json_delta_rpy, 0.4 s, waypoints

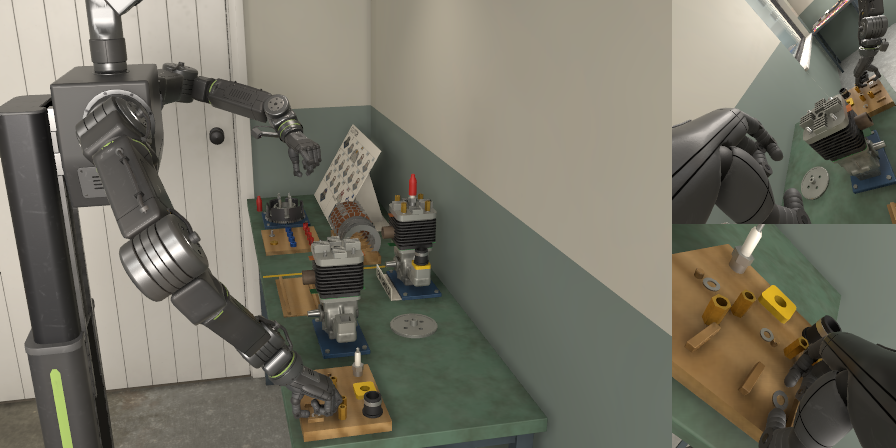R 379 -328 17, 0 0 -100, 100 1 0, 13, tips 14 21 90, 14 58 91, 5 36 62, -8 34 55, -18 33 50. L 447 227 314, 12 -29 -95, -35 88 -31, 18, tips 14 -18 90, 14 -60 91, 5 -36 62, -8 -34 55, -18 -32 50. Base. Camera 230 -1392 776, 17 93 -34, 98 -18 -2

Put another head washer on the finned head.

{"right": {"position": {"x": -0.1, "y": -0.5, "z": -0.5}, "grip": 0.08, "thumb": {"thumb_x": 0.0, "thumb_y": 5.0, "thumb_z": 0.0}, "index": {"index_x": 0.1, "index_y": -5.4, "index_z": 0.5}, "middle": {"middle_x": 0.0, "middle_y": 0.0, "middle_z": 0.1}, "little": {"little_x": 0.1, "little_y": 0.0, "little_z": 0.1}}, "left": {"position": {"x": 0.1, "y": -0.1, "z": -0.1}, "grip": 0.23, "thumb": {"thumb_x": 0.0, "thumb_y": 0.1, "thumb_z": 0.0}, "index": {"index_x": 0.1, "index_y": 0.3, "index_z": -0.1}, "middle": {"middle_x": 0.0, "middle_y": -0.1, "middle_z": -0.4}, "ring": {"ring_x": 0.0, "ring_y": -0.2, "ring_z": 0.0}, "little": {"little_x": 0.8, "little_y": -0.2, "little_z": 0.4}}, "base": {"forward": 0.1, "left": 0.0, "turn_left": 0.0}}
